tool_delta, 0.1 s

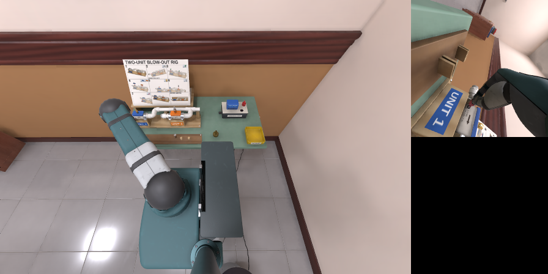R -489 815 611, -3 23 97, -99 -14 0, 0, tips 15 44 124, 17 54 126, 7 44 68. Base. Head -90 58. Camera 912, 0 85 53, 100 0 0

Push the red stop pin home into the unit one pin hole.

R497501512501500500500t500506498i501493498m500500500
